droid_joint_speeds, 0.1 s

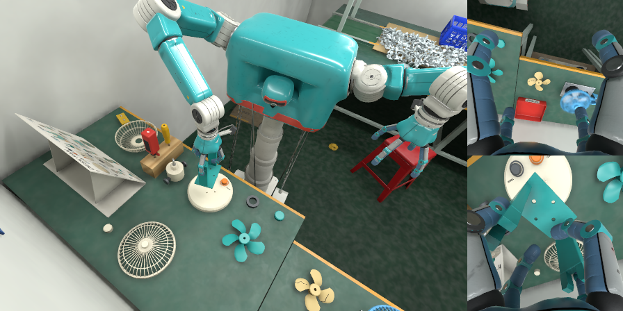R joints 116 36 -116 101 117 -53 59, 427 -96 255, 0 1 -100, 98 19 1, 98, tips 0 -56 122, 17 0 118, 0 55 123, -17 0 117. L joints 52 114 -27 130 124 -95 3, 264 396 427, -1 0 -100, -79 61 0, 124, tips 0 69 123, 69 0 124, 0 -69 124, -69 0 124. Torso joints 549. Base. Camera 849 164 901, -58 -23 -78, -46 89 8

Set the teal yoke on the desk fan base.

[0.00, 0.00, 0.00, 0.00, 0.00, 0.00, 0.00, 0.34, 0.000, 0.000, 0.000, 0.000, 0.000, 0.000, 0.000, 0.000, 0.000, 0.000, 0.000, 0.000, 0.00, 0.00, 0.00, 0.00, 0.00, 0.00, 0.00, 0.01, 0.000, 0.000, 0.000, 0.000, 0.000, 0.000, 0.000, 0.000, 0.000, 0.000, 0.000, 0.000, 0.000, 0.012, 0.013, -0.30]
